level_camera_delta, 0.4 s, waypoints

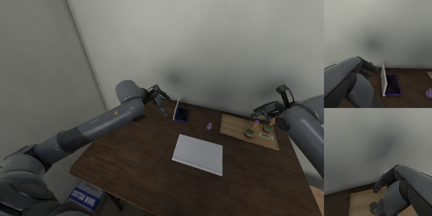R 414 400 420, -43 80 41, 79 11 60, 10, tips 17 28 124, 25 65 125, 6 44 75, -13 40 66. L 20 400 466, 60 80 -1, -3 1 -100, 65, tips 17 9 123, 29 -101 125, 6 -44 75, -13 -40 67. Base. Head 21 41. Camera 553, 0 66 75, 100 0 0

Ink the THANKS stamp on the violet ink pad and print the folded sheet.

R540530472500501500501t500500500i500499500m500500500r500500500 L497500497491492498501t501499500i500500500m500500500r500500500 B500500500 E501500
